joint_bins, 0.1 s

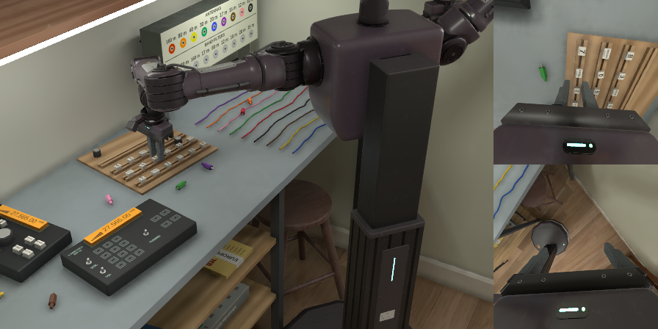R joints 17 135 -6 126 -72 43 123, 326 -393 329, 0 0 -100, 0 -100 0, 110. L joints 82 99 -95 103 -73 -2 36, 344 525 91, 7 1 -100, 84 53 7, 23. Torso joints 805. Base. Camera -1244 736 1038, 81 -25 -53, -31 -95 -3

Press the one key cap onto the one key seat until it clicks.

128 128 128 128 128 128 128 255 127 110 130 120 125 127 137 54 128 128 128 128
